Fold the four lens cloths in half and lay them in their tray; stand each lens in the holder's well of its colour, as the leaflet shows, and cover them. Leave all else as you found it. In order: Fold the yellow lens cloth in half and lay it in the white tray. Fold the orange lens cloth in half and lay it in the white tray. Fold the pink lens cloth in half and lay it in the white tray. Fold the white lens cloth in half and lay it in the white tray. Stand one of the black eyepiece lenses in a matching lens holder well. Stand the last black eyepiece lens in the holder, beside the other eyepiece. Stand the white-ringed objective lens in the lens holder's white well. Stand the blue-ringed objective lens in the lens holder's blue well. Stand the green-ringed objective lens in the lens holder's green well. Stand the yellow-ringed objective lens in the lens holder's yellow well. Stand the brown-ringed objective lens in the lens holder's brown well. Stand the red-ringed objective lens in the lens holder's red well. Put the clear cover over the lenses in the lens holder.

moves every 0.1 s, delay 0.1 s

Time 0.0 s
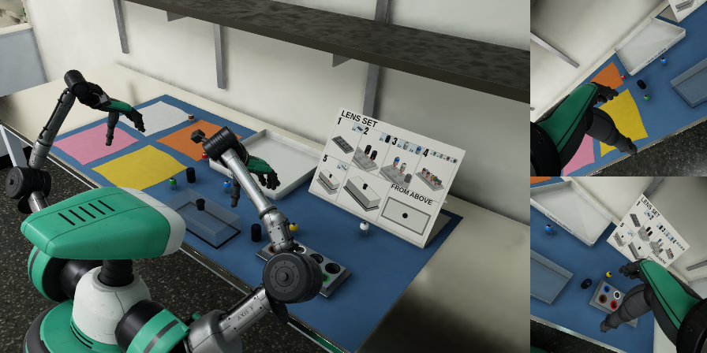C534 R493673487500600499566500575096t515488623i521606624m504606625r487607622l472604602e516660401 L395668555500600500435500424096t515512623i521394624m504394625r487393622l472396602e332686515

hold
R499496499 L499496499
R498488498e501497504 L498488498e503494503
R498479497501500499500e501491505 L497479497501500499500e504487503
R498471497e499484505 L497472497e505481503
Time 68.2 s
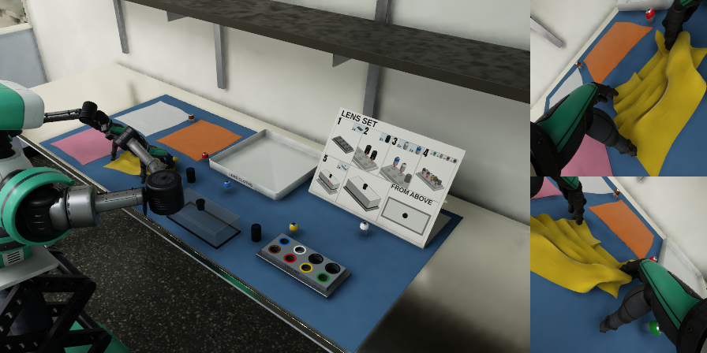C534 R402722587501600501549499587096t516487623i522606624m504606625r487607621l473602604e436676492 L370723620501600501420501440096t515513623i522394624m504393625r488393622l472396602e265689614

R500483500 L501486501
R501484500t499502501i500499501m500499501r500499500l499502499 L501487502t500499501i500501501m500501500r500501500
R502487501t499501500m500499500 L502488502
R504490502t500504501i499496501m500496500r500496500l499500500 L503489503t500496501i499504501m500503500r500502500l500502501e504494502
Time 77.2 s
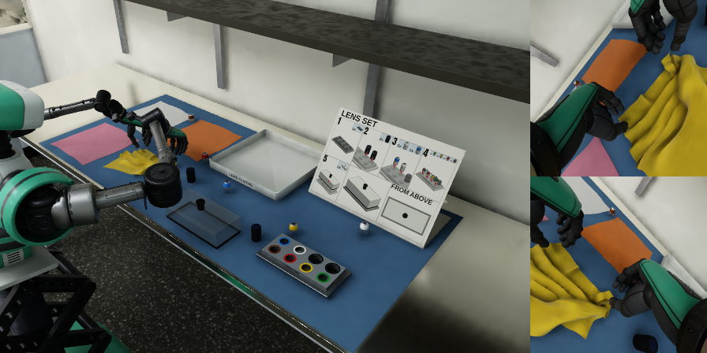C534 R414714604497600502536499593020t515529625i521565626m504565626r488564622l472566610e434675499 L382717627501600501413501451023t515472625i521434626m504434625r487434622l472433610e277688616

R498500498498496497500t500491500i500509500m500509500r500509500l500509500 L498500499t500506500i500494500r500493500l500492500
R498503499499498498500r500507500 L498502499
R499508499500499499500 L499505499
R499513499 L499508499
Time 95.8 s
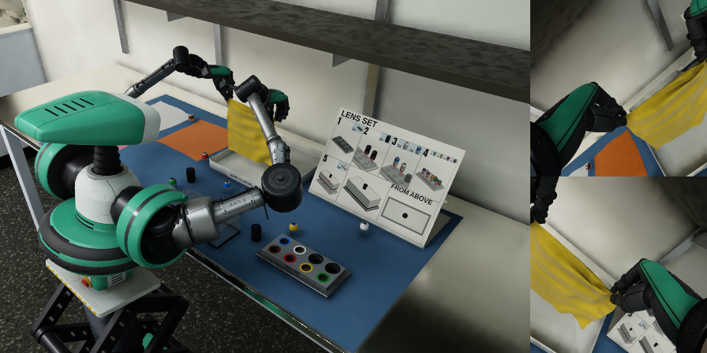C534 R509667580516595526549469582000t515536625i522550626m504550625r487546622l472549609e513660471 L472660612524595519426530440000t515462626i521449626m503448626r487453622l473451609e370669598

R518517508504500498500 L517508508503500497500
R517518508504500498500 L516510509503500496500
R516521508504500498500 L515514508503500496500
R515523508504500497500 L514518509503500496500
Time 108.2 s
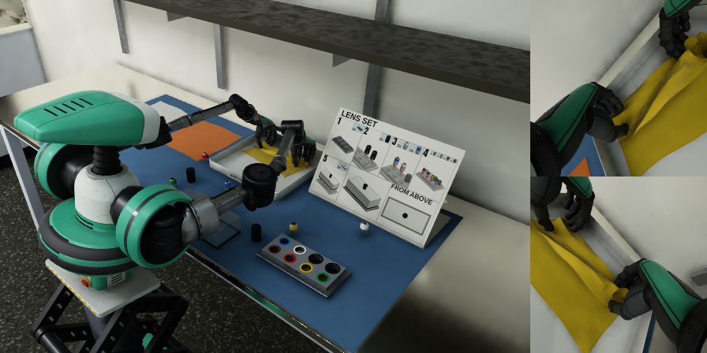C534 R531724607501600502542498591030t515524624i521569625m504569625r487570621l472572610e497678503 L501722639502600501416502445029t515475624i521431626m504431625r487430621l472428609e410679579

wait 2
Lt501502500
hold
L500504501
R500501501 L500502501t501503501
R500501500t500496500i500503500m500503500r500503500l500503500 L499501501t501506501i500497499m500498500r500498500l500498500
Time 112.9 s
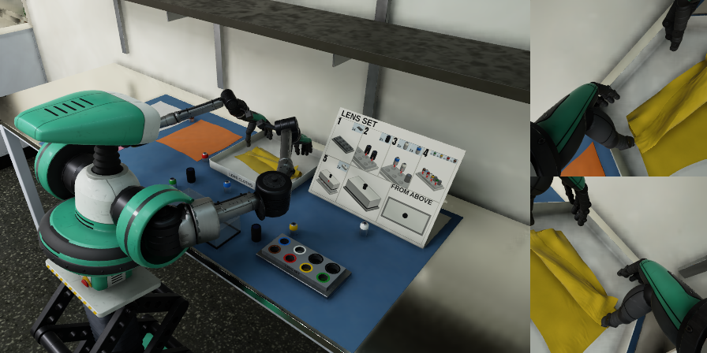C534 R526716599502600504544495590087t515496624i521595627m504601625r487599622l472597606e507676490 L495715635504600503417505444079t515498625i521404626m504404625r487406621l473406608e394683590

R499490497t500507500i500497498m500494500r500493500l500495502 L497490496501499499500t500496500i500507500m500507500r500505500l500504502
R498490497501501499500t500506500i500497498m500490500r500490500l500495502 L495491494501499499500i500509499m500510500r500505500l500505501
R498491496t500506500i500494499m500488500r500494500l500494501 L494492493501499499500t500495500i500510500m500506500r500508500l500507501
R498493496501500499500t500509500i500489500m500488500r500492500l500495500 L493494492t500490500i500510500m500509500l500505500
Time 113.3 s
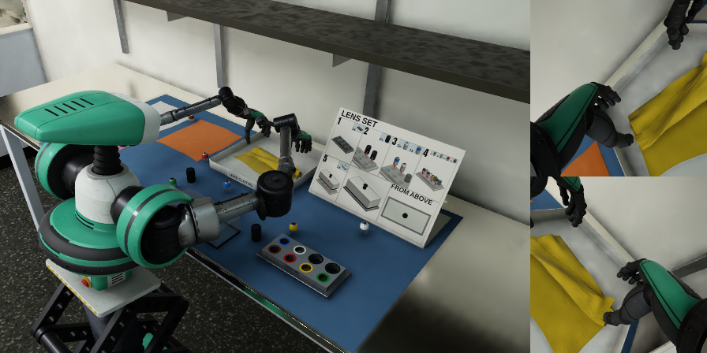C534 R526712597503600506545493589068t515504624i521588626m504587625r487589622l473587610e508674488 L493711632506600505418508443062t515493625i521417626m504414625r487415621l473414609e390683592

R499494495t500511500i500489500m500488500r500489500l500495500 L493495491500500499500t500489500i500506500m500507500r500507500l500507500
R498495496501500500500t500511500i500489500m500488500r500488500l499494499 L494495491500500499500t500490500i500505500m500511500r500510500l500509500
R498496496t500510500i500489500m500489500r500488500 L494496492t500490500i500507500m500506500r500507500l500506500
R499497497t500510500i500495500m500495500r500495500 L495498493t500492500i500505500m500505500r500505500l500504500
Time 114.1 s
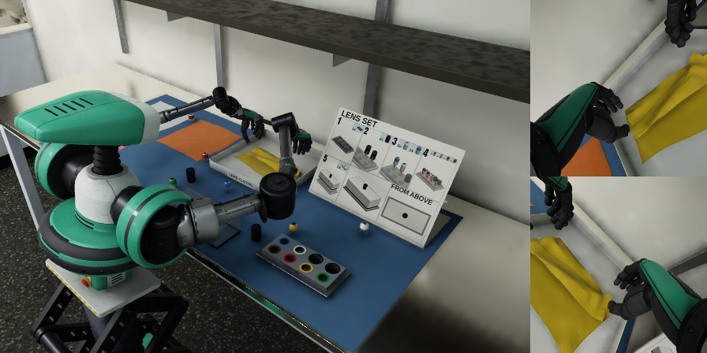C534 R525710595503600508545491589032t515522624i521569625m504570625r487571622l472574609e509674485 L489710628507600505418509443032t515477625i521430626m504429625r487430621l472427609e384684594

Rt501506499i500497500m500498500l500498500 Lt500499500i500501500m500501500
Rt500501500i500499500m500499500 Lm500502500
R501500500499501500500t500498500i500502500m500502500r500501500l500501500
R503502500497502501500m500502500r500502500l500501500
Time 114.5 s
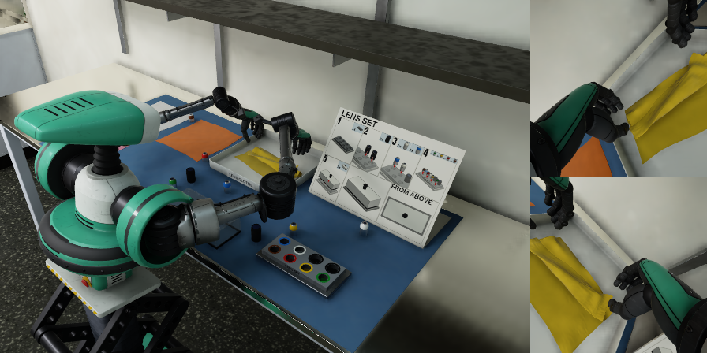C534 R525710595503600507545492589029t515525624i521569625m504569625r488570622l472572609e509674485 L489710628507600505418508443029t515475625i521431626m504431625r487430621l472428609e384684594

R505504500495503503500t500496500i500505500m500504500r500504500l500504500
R506506501494504504500t500497500l500503500
R506506501493505504500t500495500i500505500m500504500r500504500l500504500
R506507500493505504500m500503500
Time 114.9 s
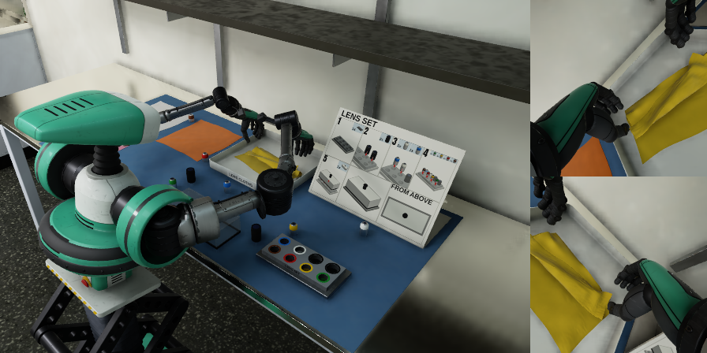C534 R528712595498600498551503586040t515519624i521575625m504574625r487575622l472577609e507673490 L489710628507600505418508443029t515475625i521431626m504431625r487430621l472428609e384684594

R505508500493504503500t500497500i500503500m500503500r500503500l500503500
R505509500494503503500t500498500
R503510500496502502500
R502512500497501502500
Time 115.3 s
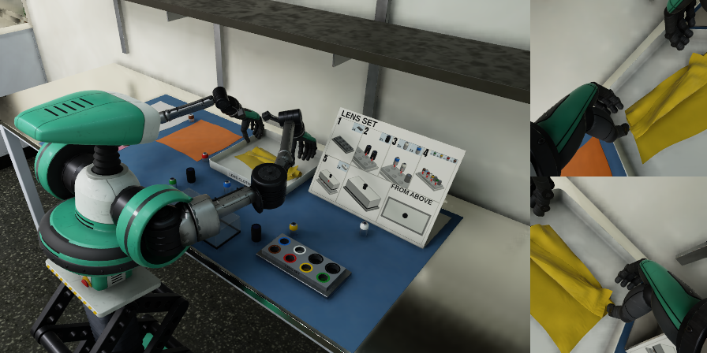C534 R529716595494599491554510584044t515517624i521577625m504576625r487577622l472579609e503673495 L489710628507600505418508443029t515475625i521431626m504431625r487430621l472428609e384684594

R500514500498500501500
R500513499498500501500
R500510498
R499506498
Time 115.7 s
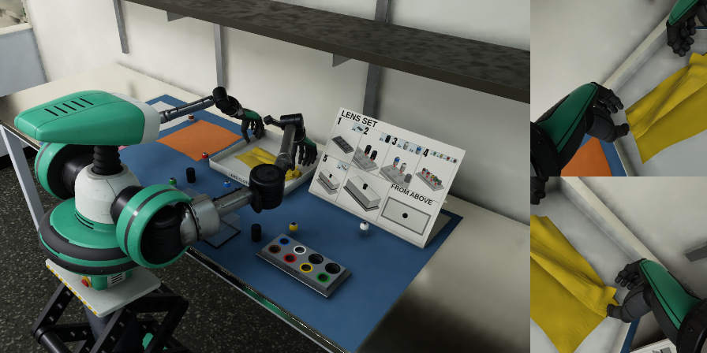C534 R529721594493599489554514583045t515517624i521577625m504577625r487577622l472579609e502675497 L489710628507600505418508443029t515475625i521431626m504431625r487430621l472428609e384684594

R497503495
R494500491
R492499488
R491498488
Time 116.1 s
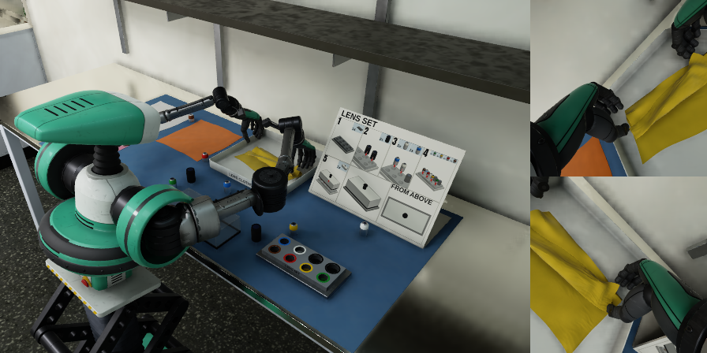C534 R527721591493599489554513583045t515517624i521577625m504577625r487577622l472579609e505675493 L489710628507600505418508443029t515475625i521431626m504431625r487430621l472428609e384684594

R492498489
R492497491
R493497492
R494497493
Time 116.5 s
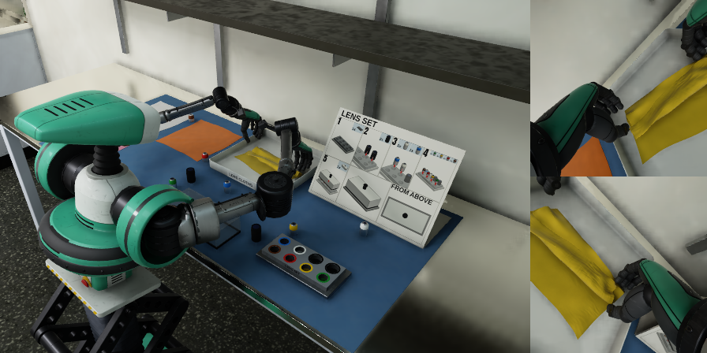C534 R524721588493599489554513583045t515517624i521577625m504577625r487577622l472579609e508675488 L489710628507600505418508443029t515475625i521431626m504431625r487430621l472428609e384684594

R495497493
R495497494
R496497495
R497497495
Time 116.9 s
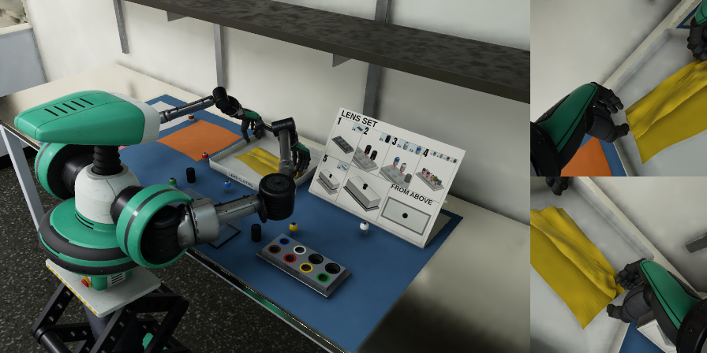C534 R522720585493599489554513583045t515517624i521577625m504577625r487577622l472579609e509675485 L489710628507600505418508443029t515475625i521431626m504431625r487430621l472428609e384684594

R497498497
hold
hold
hold
R500499500499500500500t500501500i500499500m500499500r500499500l500499500 L500500499500501500500t500501500i500499500
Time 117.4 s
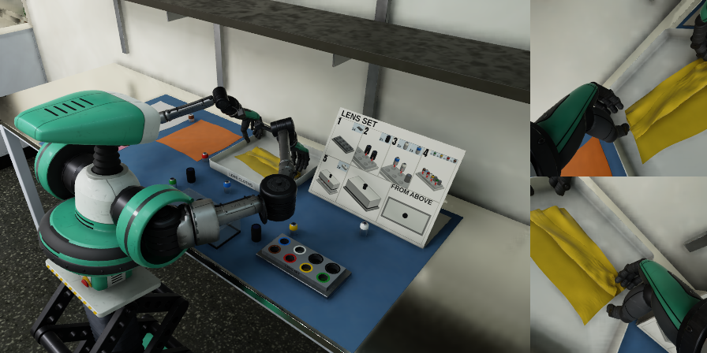C534 R522719585493599489554513583045t515517624i521577625m504577625r487577622l472579609e510675485 L489710628507600505418508443029t515475625i521431626m504431625r487430621l472428609e384684594

Rt500503500i500497500m500497500r500497500l500498500 L499501498500502501500t500503500i500498500m500498500r500498500l500498500
R500499501498499500500t500504500i500498500m500499500r500494500l500494500 L498503497499503502500t500508500i500492500m500492500r500493500l500492500
R501499501498499499500t500507499i500497499m500498499l500494500 L498504497499504502500t500502500i500498500m500498500r500498500l500498500
R501499502497500499500t500503500i500497500m500497500r500498500l500497500 L499505497499505502500t500505500i500495500m500495500r500495500l500495500e499498501
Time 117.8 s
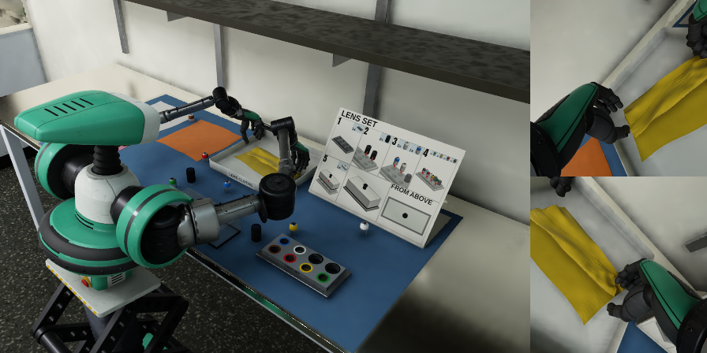C534 R522719585493599486553515583038t515521624i521574625m504575625r487572622l472574609e509674486 L489711627505600504416506446040t515481625i521426626m504426625r487425622l472423609e384684594

R501499501498500498500t500502500i500498500m500499500r500497500l500497500 L499506497499505502500t500501500i500499500m500499500r500499500l500499500
R500500501498500499500t500499501m500499501r500499500l501499500 L498507497498505502500t500507500i500493500m500493500r500493500l500493500
R501499501498499498500r500497500l501497500 L498508496498504502500t500501500i500499500m500499500r500499500l500499500
R500500501t500504500i500497500m500498500r500497500l500497500 L499509496499504502500t500506500i500494500m500494500r500494500l500495500
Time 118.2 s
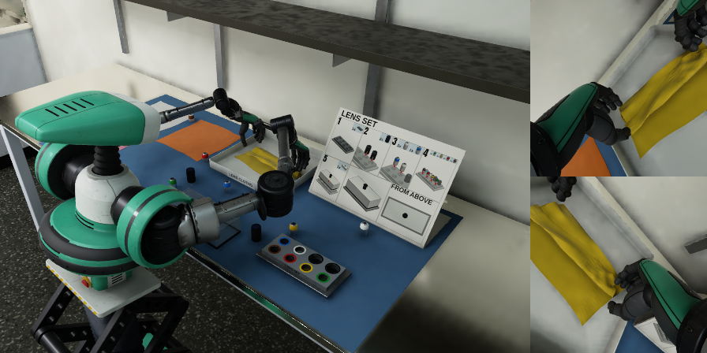C534 R522719585495598483553517583035t515522624i521572625m504573626r487570622l473572609e508674488 L488714626503600501412503452048t515485625i521421626m504421625r487421622l472419610e384684594

R500500501498500498500t500502500i500498500m500497500r500500499l500501500 L499509497500504501500t500510500i500491500m500491500r500491500l500491499
R500502500498500499500t500503499m500498499r500498500l500498500 L499510498500504501500t500514500i500486500m500486500r500486500l501488498
R500503500498500499500t500507498i500497499m500497499r500497500l500497500 L499510499499503500500m500490500
R499505500499500499500t500499500i500499500m500499500r500501500l500501500 L500511499499503500500l500496499
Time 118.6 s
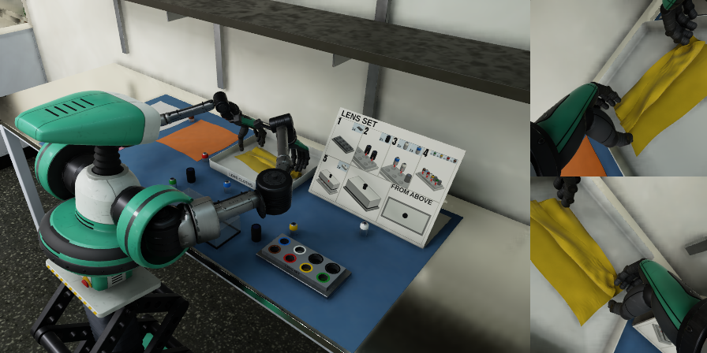C534 R523720585497598481553518583028t515527624i521570625m504570625r487567622l472569609e507674489 L488718625501600501410501456073t515497625i521409626m504409625r487408622l473408608e384686594

R499506500500500498500t500498501r500503500 L500511499500502500500
R499506500 L500510499
R500506500499499499500 L500509499500501500500
R500505500 L500508499
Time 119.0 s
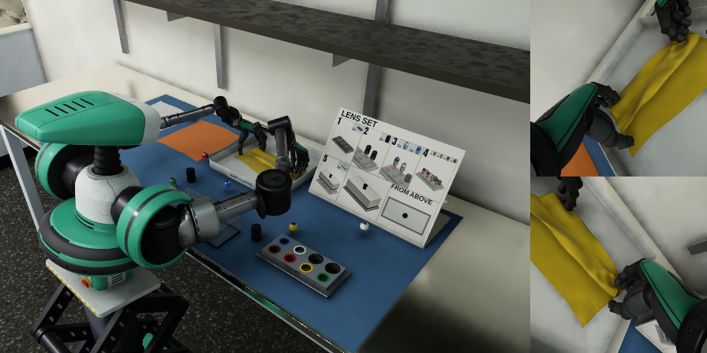C534 R523722586499598480553517583030t515525624i521569625m504569625r487570622l472571609e507674490 L488722624501600501409501458076t515499625i521407626m504408625r487407622l472406608e384688594

R500504500 L500507500500501500500
R500503500 L500504500
Lt500498500m500501500r500505500l500504501
Lt500493500i500503500m500502500
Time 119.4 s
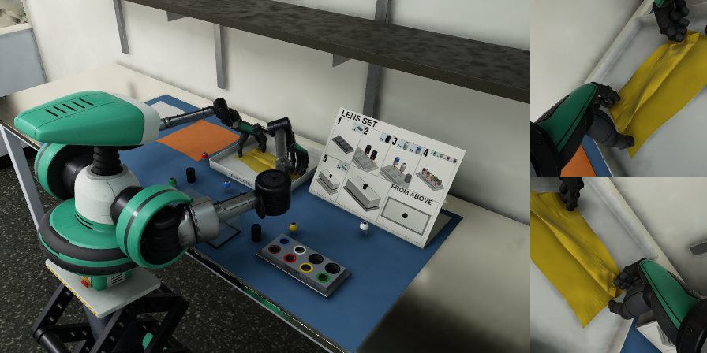C534 R522723586499598480553517583029t515525625i521569625m504569625r487570622l472572609e507675490 L488723624502600501409502459076t515499625i521407626m504408625r487408622l472407608e383689594

R500501500i501501501 Lt500492500i500504500m500503500l500503501
Lt500492500r500503500l500502501
Lt500495500i500503500m500504500r500504500l500503501
R500502500500500500500 Lt500498500r500504500l500504500
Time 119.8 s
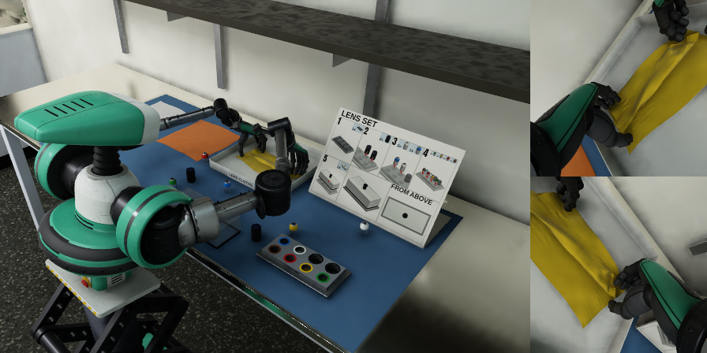C534 R522723585499598480553517583029t515524625i521569626m504569625r487570622l472572609e507675490 L488723624501600501409502459067t515493625i521411626m504410625r487414622l472412609e384689594

R500502500 Li500502500m500504501r500504500l500504500
Ri500501500
Lt501500500r500502500l500501500
R498502498 Lm500502500l500501500
R496502496i500502500 Lr500501500
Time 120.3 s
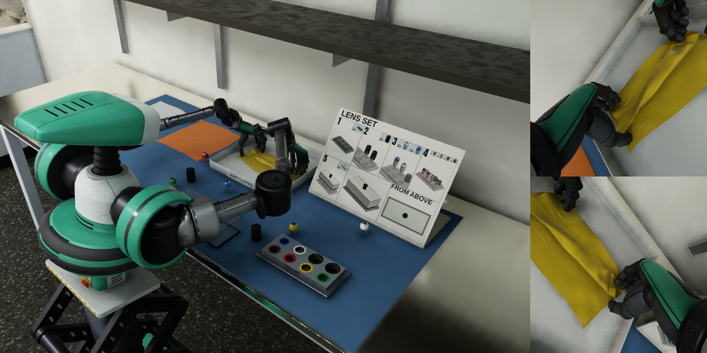C534 R522723585499598481553517583030t515524625i521569626m504569625r487570622l472572609e507675489 L488723624502600501409502459065t515493624i521413626m504413625r487418622l472416609e384689594

R495502495
R495502495 Lr500501500
R496502495 Ll500501500
R496502495
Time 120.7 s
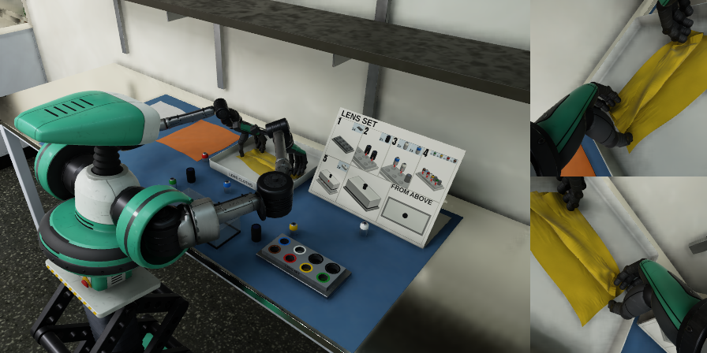C534 R520723584499598481553517583030t515524625i521570625m504569625r487570622l472572609e508675487 L488723624502600501409502459064t515493624i521413626m504413625r487418622l472417609e384689594

R495502496
R495502496i501499500
R496502496
R496502495
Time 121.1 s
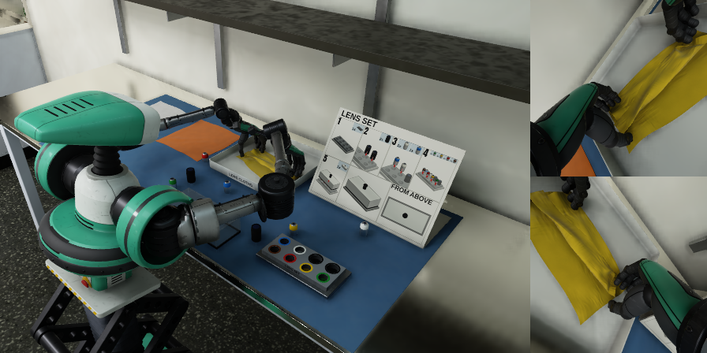C534 R519723582500598481553517583030t515524625i522570625m504569625r487570622l472572609e509675486 L488723624502600501409502459064t515493624i521413626m504413625r487419622l472417609e384689594

R495502495i500499500
R495502495
R495502495
R496502495
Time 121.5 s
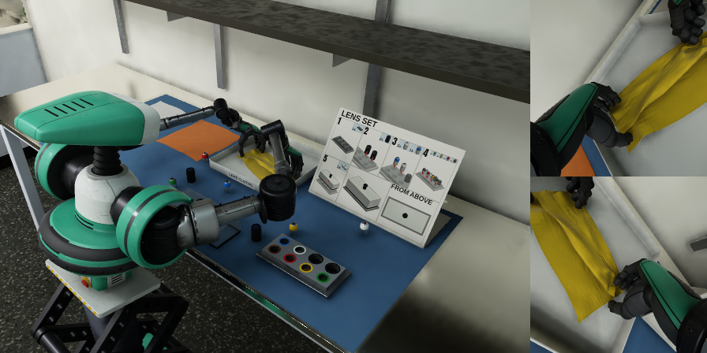C534 R517723580499598481553517583030t515524625i522570625m504569625r487570622l472572609e510675484 L488723624502600501409502459064t515493624i521413626m504413625r487419622l472417609e384689594

R496502495i499499500
R496502496
hold
hold
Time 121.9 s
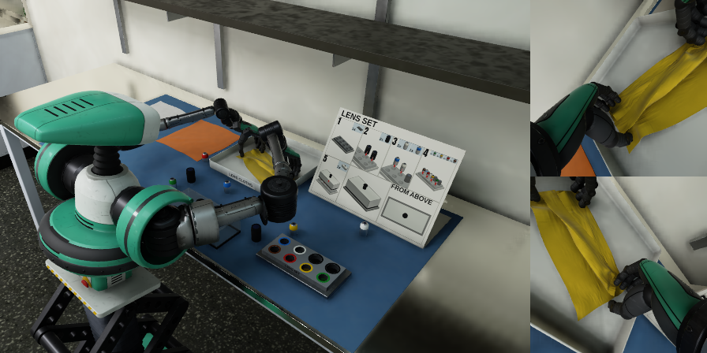C534 R515723579499598481553517583030t515524625i521570625m504569625r487570622l472572609e510675483 L488723624502600501409502459064t515493624i521413626m504413625r487419622l472417609e384689594

R500502499
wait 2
R501502500i500498500 L500503500499500502500
R502502501 L500502501499500503500
R503502502 L501501501498500504500
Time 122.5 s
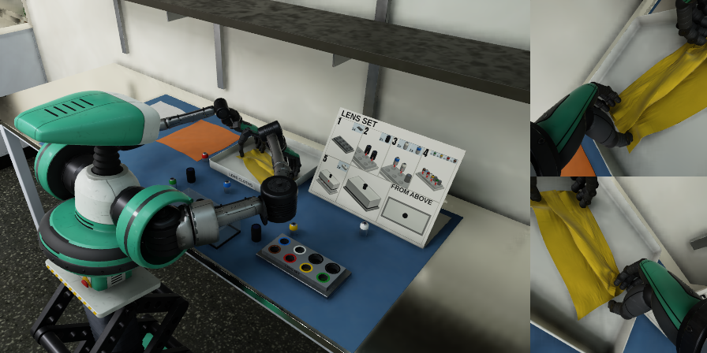C534 R515723579499598481553517583029t515524625i521569625m504569625r487570622l472572609e510675483 L488723624500600500409500460064t515493624i521413626m504414625r487419622l472417609e385689594

R504502502 L501501501498500505500t500501500m500499501r500496500l500498500
R505502503 L501500501498500505500t500506500i500493500m500493501r500488500l500488498
R505502504i501501500 L501501501498500504500i500492500m500492501
R506502505 Li500493499m500492500
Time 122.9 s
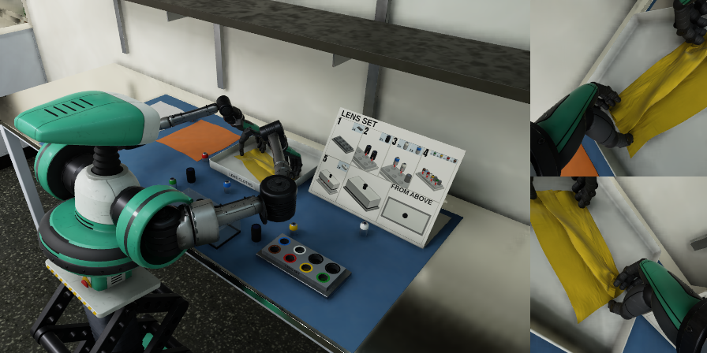C534 R517723580499598480553517583028t515524625i521567625m504569625r487570622l472572609e510675484 L488722624495600498409495460073t515497625i521408626m504410625r487409622l472407608e388687592

R506501506i501503501m500501500 L500502501i500499500m500493500
R506501506 L500502502i500501500
R507501507i500504501 Li500502500
R508502507 L501502501m499498500
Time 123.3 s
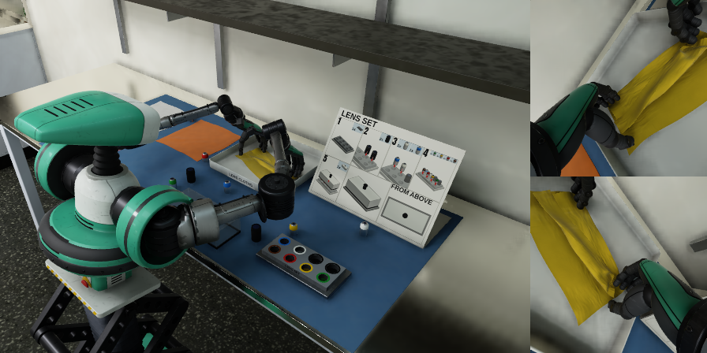C534 R519723583499598480553517583029t515524625i521567625m504569625r487570622l472572609e509675487 L489722625495600498409494460077t515499624i521407625m504405625r487407622l472406607e389686592

R508502507i500504501
R507502507i500504501 L501502501
R508502508i500505501 Lm500500501
R508502508
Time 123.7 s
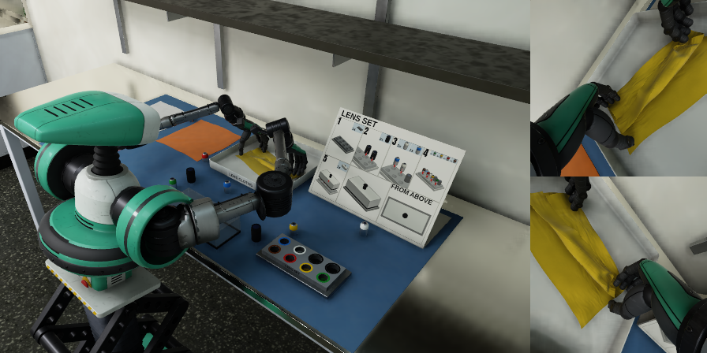C534 R522723586499598480553517583029t515524625i521568625m504569625r487570622l472572609e507675490 L489722625495600498409494460077t515499624i521408625m504405625r487407622l472406607e389686592

R508502508i500505500 L500502502
R508502508i500505500 Lm500501501
R508502508
R507502508i500505501 Lm500501500
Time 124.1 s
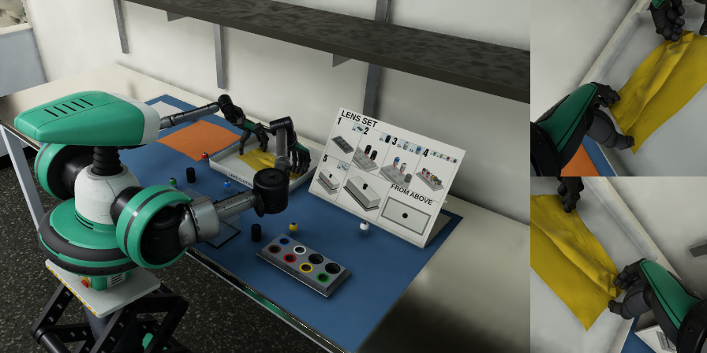C534 R525723589499598480553517583030t515524625i521569625m504570625r487570622l472572609e505675493 L489722625495600498409494460077t515499624i521408625m504406626r487407622l472406607e389686592

R507502508 L500503501
R507502508
R508502507
R507502507 Lm499501500
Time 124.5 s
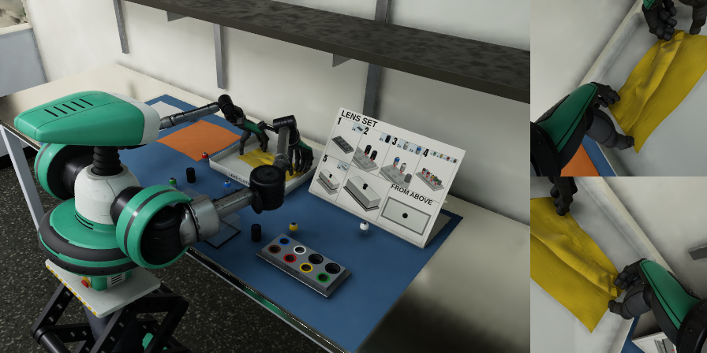C534 R528723592499598480553517583030t515524625i521570625m504570625r487570622l472572609e502675497 L489722625495600498409494460076t515499624i521408625m504407625r487407622l472406607e389686592

R507502506
R506502506
R506502505 Lm500501501
R504502505i501504501
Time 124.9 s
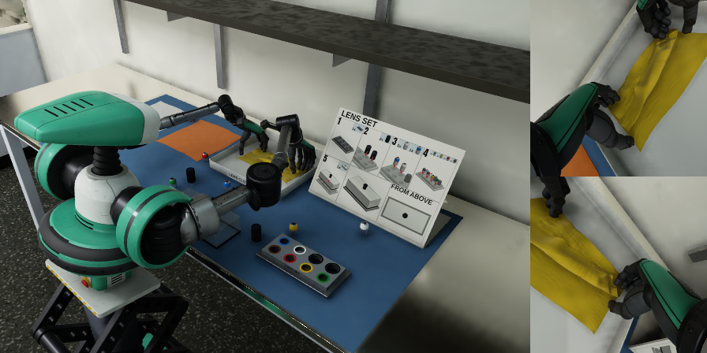C534 R530723594499598480553517583030t515524625i521570625m504570625r487570622l472572609e500675500 L489722625495600498409494460076t515499624i521408625m504407625r487407622l472406607e389686592

R504502504
R503502503
Ri500504501
hold
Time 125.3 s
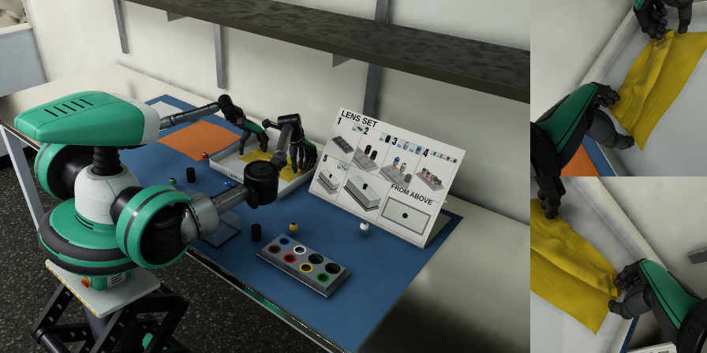C534 R530723595499598480553517583030t515524625i521569625m504570625r487570622l472572609e499675501 L489722625495600498409495460076t515499624i521408625m504408625r487407622l472406607e389686592

hold
L500501500499499501500t500499500i500501500m500502500r500501500l500501500
L500500500t500498500i500502500m500503500r500503500l500502501
L501498501500498501500t500496500i500502500m500501500r500506500l500505502
L501496501500498500500t500498500i500502500m500502500r500502500l500503501
R500502500 L501495500500498499500t500497500i500502500r500505500l501505501
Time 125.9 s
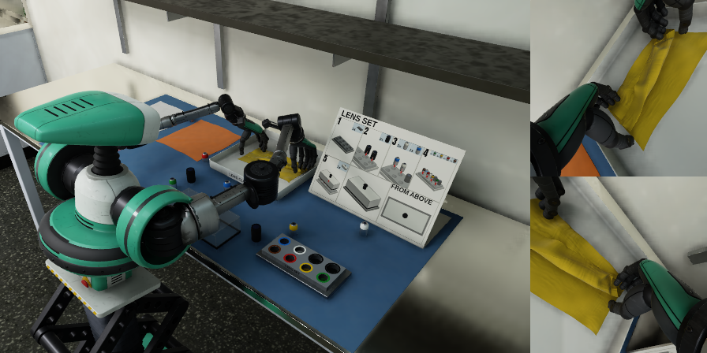C534 R531723595499598480553517583030t515524625i521569625m504570625r487570622l472572609e499675501 L489722626494600498410494458072t515496624i521410625m504409625r487411622l472409609e390686592

L501494500500498499500t500493500i500504500m500503500r500505500l500504500
L501494500501498499500t500497500m500504500r500502500l500499499
Ri501504501 L501494500501497499500t500496500i500503500m500502500r500503500l499500499
L501495500500497499500i500502500m500502500r500501500l499495498
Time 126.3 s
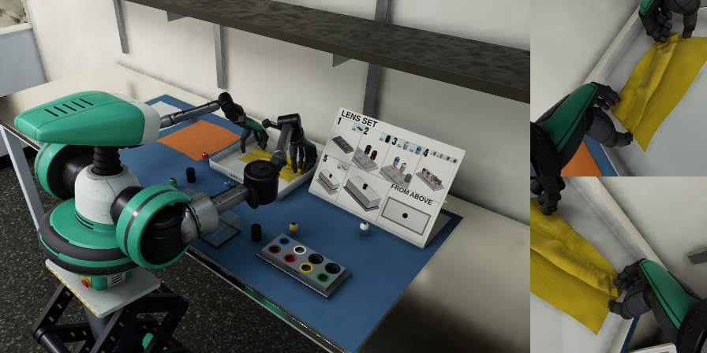C534 R530723595499598480553517583030t515524625i521569625m504570625r487570622l472572609e499675501 L490719625496600498411496455063t515492624i521414625m504413625r487415622l473417611e389685592

L502496501500497500500t500496500i500505500m500505500r500504500l499497498
L502497501500497500500t500496500i500505500l499497498
L502499500501497499500t500496500i500505500m500505500r500505500l499500498
L502500500501497499500t500496500i500505500m500505500r500505500l499504498
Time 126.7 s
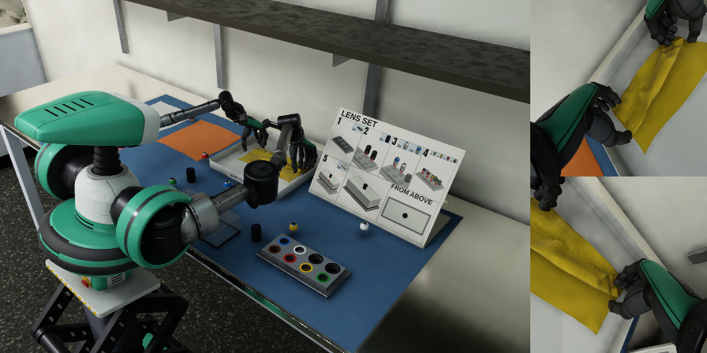C534 R531723595499598480553517583030t515524625i521569625m504570625r487570622l472572609e499675501 L490718625497600498413497451053t515487624i521419625m504418625r487419622l473417611e390685592

Ri500504501 L503501500501496499500t500494500i500505500m500507500r500505500
L504500500501496499500t499496500i500505500r500505500l500508499
L505500499501496499500t499494500i500507500m500507500r500505500l500505500
L505500500500496499500t500491500i500505500m500505500r500505500l500506500
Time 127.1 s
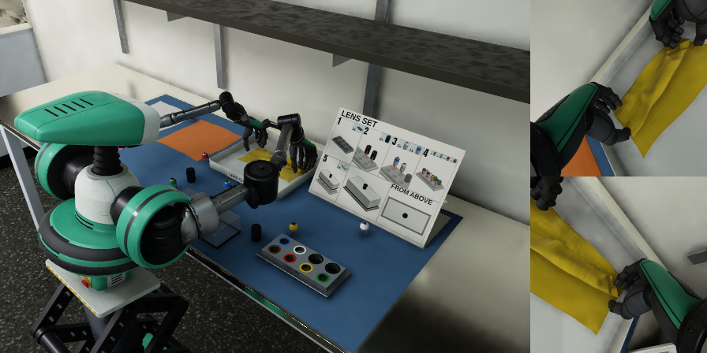C534 R530723595499598480553517583030t515524625i521569626m504570625r487570622l472572609e499675501 L491718625499600499415498447042t515482624i521425625m504425625r487425622l472424609e390685592

L504500500500497499500t500494500i500505500m500505500r500505500l500505500
L503501500500497499500t500496500i500505500m500505500r500505500l500505500
L503501500t500496500i500505500m500505500r500505500l500505500
Ri500505501 Lt500496500i500505500m500505500r500504500
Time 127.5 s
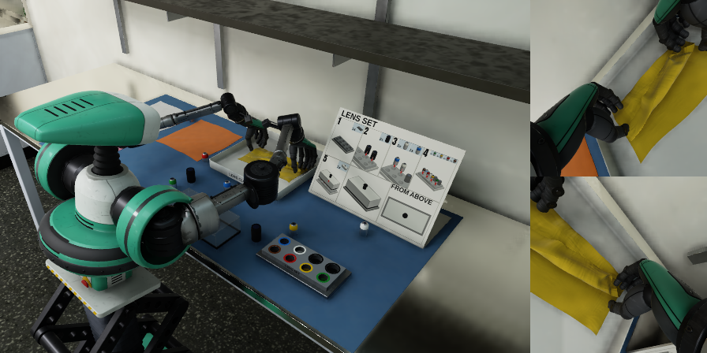C534 R530723595499598480553517583030t515524625i521569626m504570625r487570622l472572609e499675501 L493718625500600499418500443028t515475625i521432625m504432625r487432622l472430609e391685591

Li500501500m500501500r500503500
L501502500t500493498i500504499m500502499
L501504501t500499500i500501500m500501500
Ri501504500 L500506501t500496499i500503500m500502500
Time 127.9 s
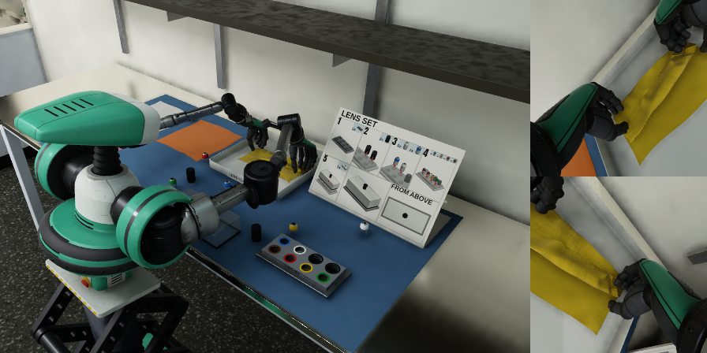C534 R530723595499598480553517583030t515524625i521569626m504570625r487570622l472572609e499675501 L493719625500600500418500443018t515469624i521437625m504435625r487435622l472433609e392685591

L500506501501499500500t501495499i500503500m500502500
L500507500t500501500i500499500m501500500
L500506500500500500500m500499500
L500506500
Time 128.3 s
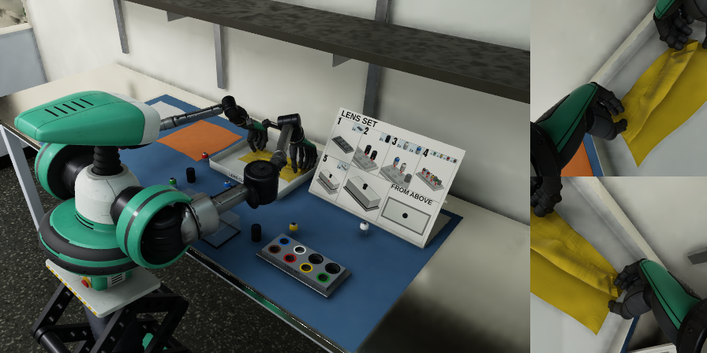C534 R531723595499598480553517583030t515524625i521569625m504570625r487570622l472572609e499675501 L493721625500600500418500442015t515467623i521437625m504436625r487435622l472433609e391686591

L500506500t500502501
L500506500
L500504500e499498500
L500503501
